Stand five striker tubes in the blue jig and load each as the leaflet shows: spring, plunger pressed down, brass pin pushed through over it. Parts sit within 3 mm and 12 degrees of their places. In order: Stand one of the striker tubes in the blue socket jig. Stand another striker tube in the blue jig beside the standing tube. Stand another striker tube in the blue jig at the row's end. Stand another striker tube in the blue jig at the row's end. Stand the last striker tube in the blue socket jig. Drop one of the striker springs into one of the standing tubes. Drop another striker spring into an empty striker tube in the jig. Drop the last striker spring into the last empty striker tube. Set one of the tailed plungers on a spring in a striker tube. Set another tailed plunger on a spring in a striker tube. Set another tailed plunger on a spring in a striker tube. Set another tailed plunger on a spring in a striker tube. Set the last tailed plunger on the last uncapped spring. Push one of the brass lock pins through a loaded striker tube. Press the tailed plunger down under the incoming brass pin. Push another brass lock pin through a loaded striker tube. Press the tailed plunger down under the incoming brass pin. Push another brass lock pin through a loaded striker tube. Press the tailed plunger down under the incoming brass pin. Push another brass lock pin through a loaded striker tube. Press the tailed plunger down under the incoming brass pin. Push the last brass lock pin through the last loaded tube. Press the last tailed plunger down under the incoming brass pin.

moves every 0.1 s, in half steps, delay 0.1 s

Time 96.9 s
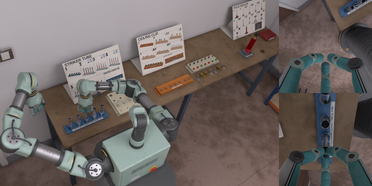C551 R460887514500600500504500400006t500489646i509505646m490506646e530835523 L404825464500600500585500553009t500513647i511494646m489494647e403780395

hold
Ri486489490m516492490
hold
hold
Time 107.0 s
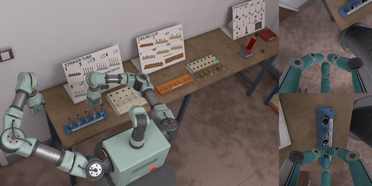C551 R472877521500600500504500400006t500490646i509505646m490506646e542828530 L404825464500600500585500553009t500513647i511494646m489494647e403780395

R504506500
R504506498
R504508498
R504516498e496526495
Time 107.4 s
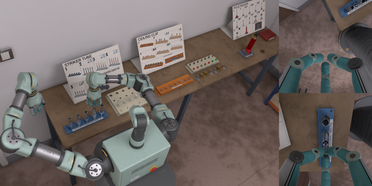C551 R472878521500600500504500400006t500490646i509505646m490506646e542829530 L404825464500600500585500553009t500513647i511494646m489494647e403780395

R503524499
R503530499
R503534499i485491490m514492491
R503530499
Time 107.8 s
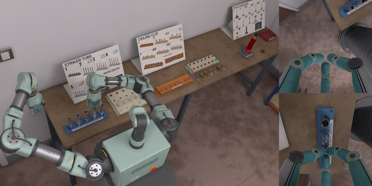C551 R472882521500600500504500400006t500490646i509505646m490506646e542834529 L404825464500600500585500553009t500513647i511494646m489494647e403780395

R503524499
hold
hold
hold
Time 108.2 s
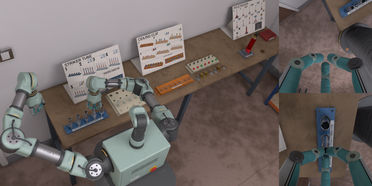C551 R472887522500600500504500400006t500490646i509505646m490506646e542837529 L404825464500600500585500553009t500513647i511494646m489494647e403780395

hold
R504498498t500506497i492495495m507496496
Rt500499500i499500500m501500500
Rt500499500i501501500m499501500
Rt500498500i502501500m498501500
Rt500497500i503502500m497502500
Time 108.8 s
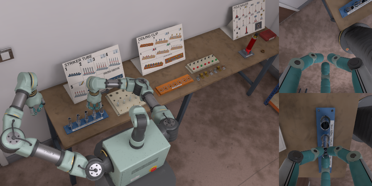C551 R472887521500600500504500400010t500488646i511506646m489507646e542837529 L404825464500600500585500553009t500513647i511494646m489494647e403780395

Rt500495500i505503500m496502500
Rt500495500
hold
Rm498501500
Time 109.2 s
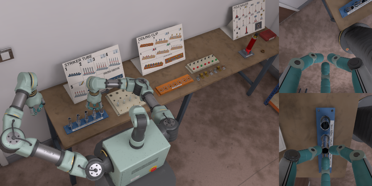C551 R473887521500600500504500400019t500482646i515509646m485509646e542837529 L404825464500600500585500553009t500513647i511494646m489494647e403780395

hold
R503486499
R503468499
R515450510
R535440527
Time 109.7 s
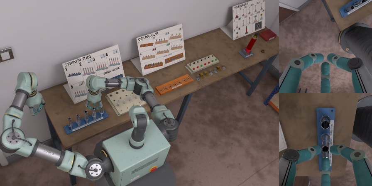C551 R473884521500600500504500400022t500482646i516509646m484510646e542836529 L404825464500600500585500553009t500513647i511494646m489494647e403780395

R560452551
R583480571
R597506582e588520522
R604520586e592530517
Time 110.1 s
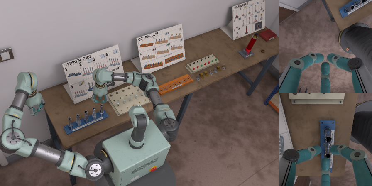C551 R483878531499600500504500400022t500482646i516509646m484510646e551830533 L404825464500600500585500553009t500513647i511494646m489494647e403780395

R604522586e586534511
R603520588501500498500
R603520588
R605518587
